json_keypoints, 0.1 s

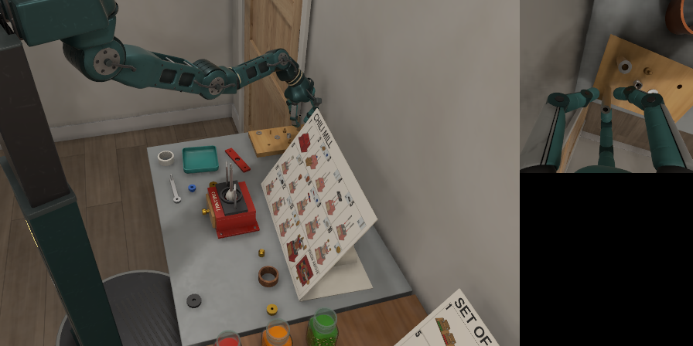R 708 9 62, 7 -4 -100, -86 51 -8, 26, tips 0 -21 152, 19 11 152, -18 11 152. Base. Camera -202 -985 1025, 45 59 -67, 81 -58 3
{"arm": {"points": [699.8, 13.9, 181.4, 728.0, -3.2, 63.7, 688.4, 20.4, 59.9], "thumb": [0.0, -21.5, 152.3], "index": [18.6, 10.7, 152.2], "middle": [-18.5, 10.7, 152.1]}, "base": [0.0, 0.0, 0.000]}

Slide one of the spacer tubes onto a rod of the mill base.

{"arm": {"points": [699.4, 14.3, 176.5, 727.9, -2.7, 58.8, 688.4, 20.9, 54.9], "thumb": [0.0, -21.4, 152.4], "index": [18.9, 10.8, 152.4], "middle": [-18.6, 11.1, 152.2]}, "base": [0.1, 0.0, 0.000]}
